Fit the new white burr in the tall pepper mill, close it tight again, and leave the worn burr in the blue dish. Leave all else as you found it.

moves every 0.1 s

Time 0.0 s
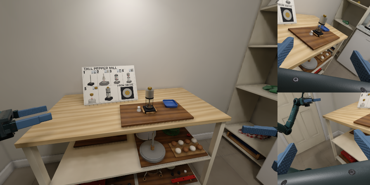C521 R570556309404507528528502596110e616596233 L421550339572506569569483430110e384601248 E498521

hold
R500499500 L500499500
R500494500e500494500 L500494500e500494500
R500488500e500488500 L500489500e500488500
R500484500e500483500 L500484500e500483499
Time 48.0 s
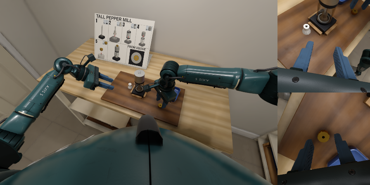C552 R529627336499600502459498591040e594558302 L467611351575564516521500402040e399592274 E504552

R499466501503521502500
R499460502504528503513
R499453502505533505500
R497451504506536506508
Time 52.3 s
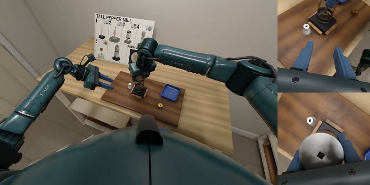C552 R500608362486594531591500542051e574558310 L467611351575564516521500402040e399592274 E504552

R500469500
R500466500
R500463500
R501459501
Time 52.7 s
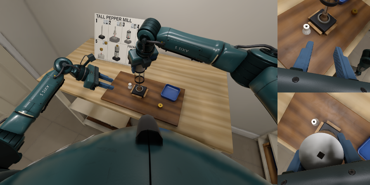C552 R500592362486594531591500541051e575551311 L467611351575564516521500402040e399592274 E504552

R502455500
R505456498
R516464494
R528474489
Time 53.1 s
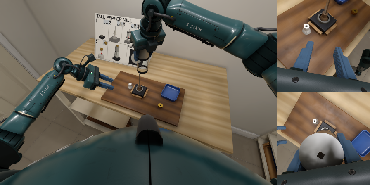C552 R505575360486594531591500542051e578542311 L467611351575564516521500402040e400592274 E504552

R538484485
R543490482 L501500500
R545492481 L505502501
R546493481 L511505502
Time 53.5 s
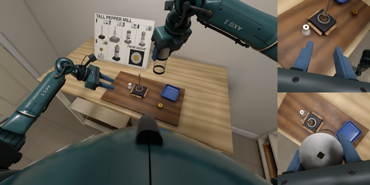C552 R524570353485594532591500542051e595541305 L469612352575564516521500402040e400593274 E504552

R547493481 L519508504
R547493481 L525511506e519508508
R547493481 L529512506e521509508
R546492481 L529512506e520507509
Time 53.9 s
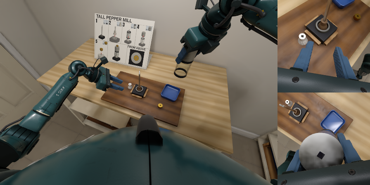C552 R542567345486594532591500542051e612541292 L478616354575564516521500402040e407596278 E504552

R542493482 L528512506e519506508
R537494485 L527512505
R527496489 L522509504
R516497493 L514505503
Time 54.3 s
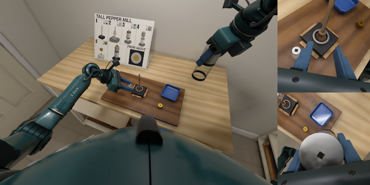C552 R558565339486594531591500541051e623540280 L490621356575564516521500402040e415598281 E504552

R507498497 L506503502
hold
hold
R500500500 L503501501500500500497
L507502503500500500493
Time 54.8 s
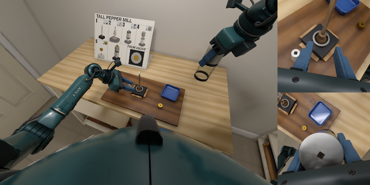C552 R560564338486594531591500542051e624540278 L492622357575564516521500402040e417598282 E504552

L512504505
L516506506
L517506506
L515505505500500500497
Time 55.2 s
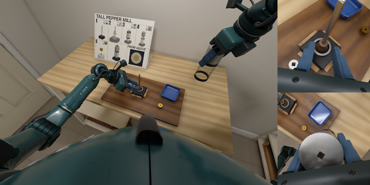C552 R560565338486594531591500541051e624540278 L498624359575564516521500402033e422598285 E504552

L511505503
L508504502
L504501501
hold
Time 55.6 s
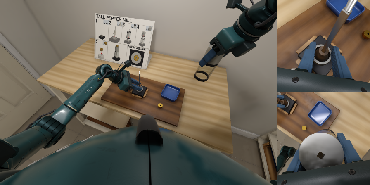C552 R560565338486594531591500541051e624540278 L502626361575564516521500402030e425598287 E504552

hold
L500500500500500500470
hold
hold
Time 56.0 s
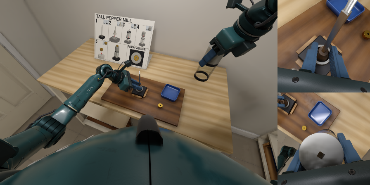C552 R560565338486594531591500541051e624540278 L502625361575564516521500402023e425598287 E504552

hold
hold
hold
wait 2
L500495500
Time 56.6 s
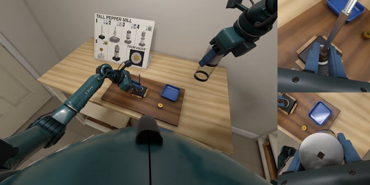C552 R560565338486594531591500541051e624540278 L502625361575564516521500402017e425598287 E504552

L500489500
L500481500
L500475500
L500468500e498495506
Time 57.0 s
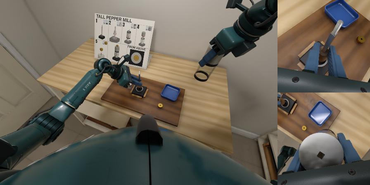C552 R560565338486594531591500541051e624540278 L502616361575564516521500402017e423597288 E504552

L499463500e499493508
L500462500500500500500
L500462500
L500462500
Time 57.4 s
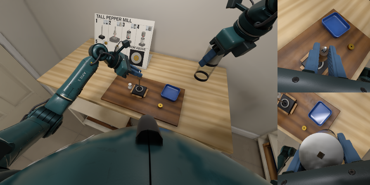C552 R560565338486594531591500541051e624540278 L502599361575564516521500402017e423593293 E504552

L501463500
L504465500
L509469499500499500500
L521484498500497500500e515497508
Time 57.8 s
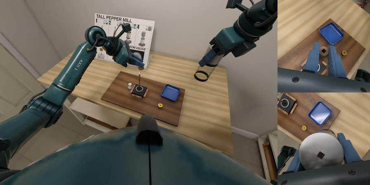C552 R560565338486594531591500541051e624540278 L505585360575564517522500403017e423587299 E504552

L533500498500496500500e523504504
L541511498500496500500
L545516497500495500500
L547518496501495500500
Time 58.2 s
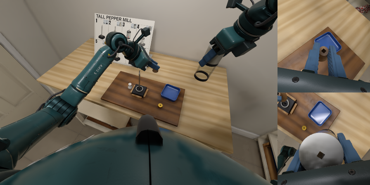C552 R560564338486594531591500541051e624540278 L524590359573565522529500404017e435588300 E504552

L546520496501495500500
L542525497500495499500
L538531497500495499500e528510489
L530538498500496500500e524511487
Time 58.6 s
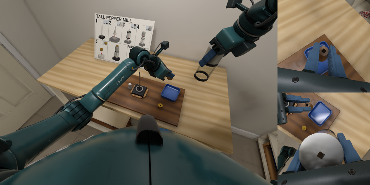C552 R560565338486594531591500541051e624540278 L542602358572564527535499406017e447592298 E504552

L522543498500497500500
L514544499
L507540499501499500500
L502530500
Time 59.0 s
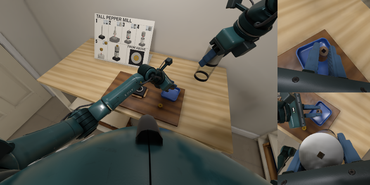C552 R560565338486594531591500541051e624540278 L547620358571564529538500407017e453596293 E504552

L500519500
L500509499
hold
hold
hold
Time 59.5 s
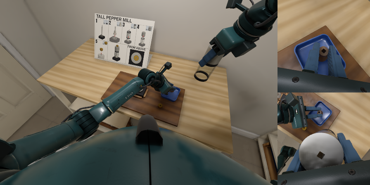C552 R560565338486594531591500541051e624540278 L547623358571564529538500407017e453597292 E504552

L499504500
L499509500
L500513500
L500514500
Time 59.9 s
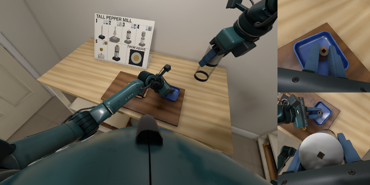C552 R560565338486594531591500541051e624540278 L547627358571564529538500407017e453597291 E504552

L500511500
L500508499
L500505499
hold
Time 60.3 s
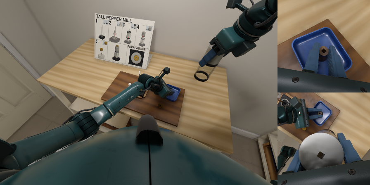C552 R560565338486594531591500541051e624540278 L547631358571564529538500407017e453598290 E504552

hold
L500500500499500500517
hold
hold
hold
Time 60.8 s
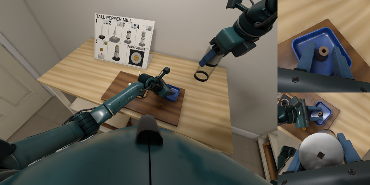C552 R560565338486594531591500541051e624540278 L547631358571564529538499407034e453598291 E504552

L500499500
L500494500
L499487500
L497480497501499500500
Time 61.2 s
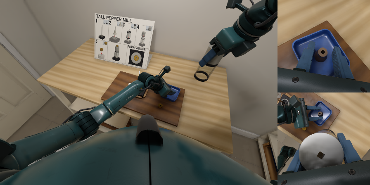C552 R560565338486594531591500541051e624540278 L547629358571564528538499407034e453597291 E504552

L494476492
L488483482500498500500e487510489
L480494474499496500500
L470500471500494500500
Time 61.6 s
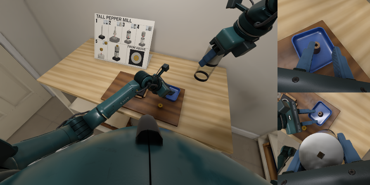C552 R560565338486594531591500542051e624540278 L542621350570564531541500409034e447601286 E504552

L461502474500492500500
L454502482500491500500
L451502492500490500500
L450503501499489500500
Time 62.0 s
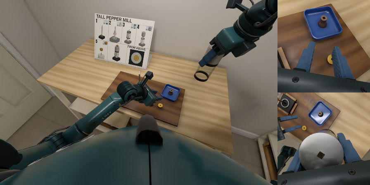C552 R560565338486594531591500542051e624540278 L523621342565564541553500415034e431607274 E504552

L449503508499489500500
L450503514500489500500e474499484
L452503520500489500500
L457502527500490500500
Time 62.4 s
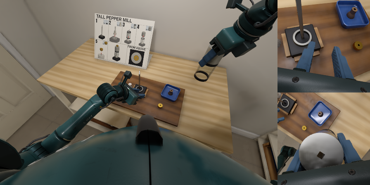C552 R560565338486594531591500541051e624540278 L503622346558564550565500424034e419607267 E504552

L463502534500491500503
L471502538500492501500
L479501537500494501500
L488500527501496500500
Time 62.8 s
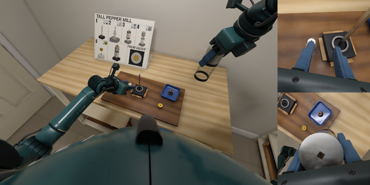C552 R560565338486594531591500541051e624540278 L487623363551565557575500434037e416603272 E504552

L494500517
L497500508500499500500
hold
hold
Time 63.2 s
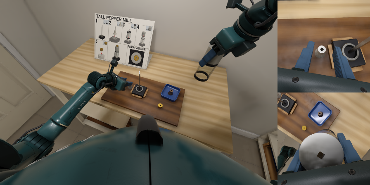C552 R560565338486594531591500541051e624540278 L485623368550564559576500436037e417603275 E504552

hold
L503504502500500500496
L505509505500500500491
L505513507
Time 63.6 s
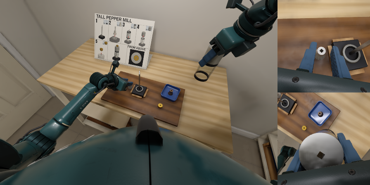C552 R560565338486594531591500541051e624540278 L486625369550564558576500436028e418603275 E504552

L504515506
L503514504
L501510501
L500506500
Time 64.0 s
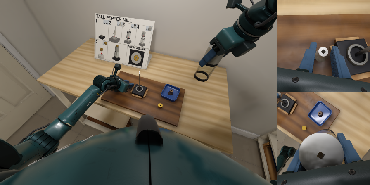C552 R560565338486594531591500541051e624540278 L487631371550564558576500436028e420604275 E504552

hold
hold
L500500499500500500472
hold
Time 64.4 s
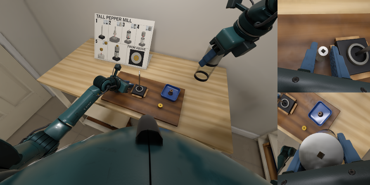C552 R560565338486594531591500541051e624540278 L488631371550564558576500435021e420604275 E504552

hold
hold
hold
hold
L500494500
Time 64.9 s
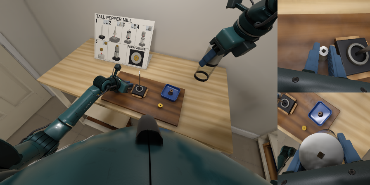C552 R560565338486594531591500541051e624540278 L488631371550564558576500436017e420604275 E504552

L500487500
L500478500500503500500
L501471499500506500500
L502469497500510500500
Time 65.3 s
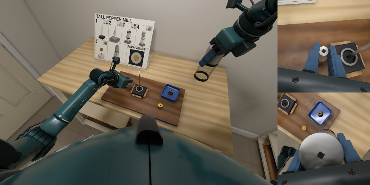C552 R560565338486594531591500541051e624540278 L488621370553564555572500431017e418601278 E504552

L503471496500514500500
L503469495500516500500
L503467494500517500500
L503466494500518500500e496484518
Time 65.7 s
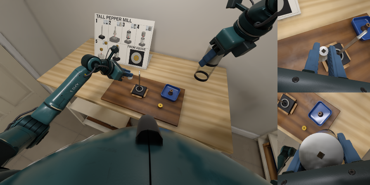C552 R560565338486594531591500541051e624540278 L489606368565564541553500415017e413594285 E504552

L503466494499518500500
L503466494499518500500
L502468494500517500500
L503473490500514500500
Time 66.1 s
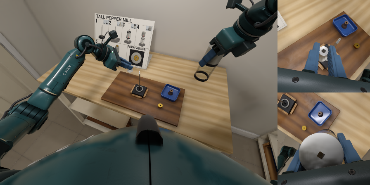C552 R560565338486594531591500541051e624540278 L490592365573564522529500404017e413587294 E504552

L504479485500511500500
L505488484500507500500
L505495487
L503500492
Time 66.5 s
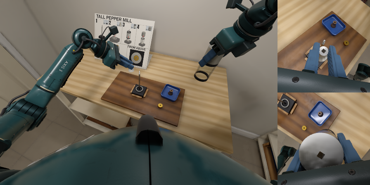C552 R560565338486594531591500541051e624540278 L493587359575565516521500402017e412585295 E504552

hold
L500500500
hold
hold
L505500501
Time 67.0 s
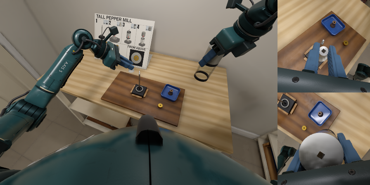C552 R560565338486594531591500541051e624540278 L493588359575565516521500402017e412585295 E504552

L510500502
L515501504
L519502504
L517501503
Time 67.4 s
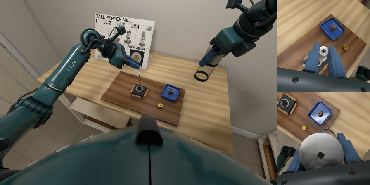C552 R560565338486594531591500541051e624540278 L500588360575565516521500402017e416585297 E504552

L512500503
L506502502
L502503500
L500505499
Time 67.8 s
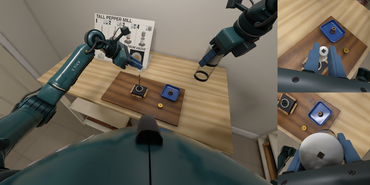C552 R560565338486594531591500541051e624540278 L502589361575565516521500402017e419585298 E504552

L500505500
L500505500
L500504500
hold
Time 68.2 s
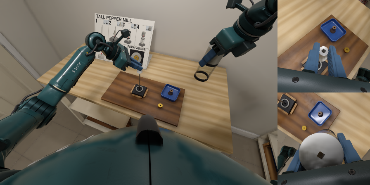C552 R560565338486594531591500541051e624540278 L502591361575565516521500402017e419586298 E504552

L500501500
hold
hold
L500503500
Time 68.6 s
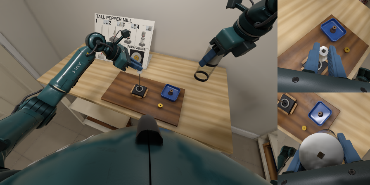C552 R560565338486594531591500541051e624540278 L502591361575565516521500402017e419586298 E504552

L500507500
L499509500
L499510500e502507495
L500514499
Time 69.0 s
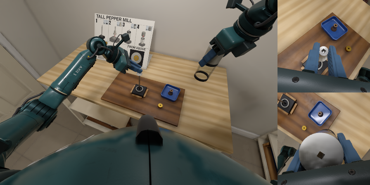C552 R560565338486594531591500541051e624540278 L502596361575564516521500402017e419587296 E504552

L501520500
L500526501
L500532500
L500533500
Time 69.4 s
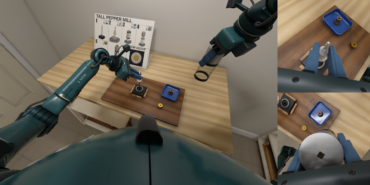C552 R560564338486594531591500541051e624540278 L502608361575565516521500402017e420591293 E504552

L500534500
L500532500
L500528500
L500521500
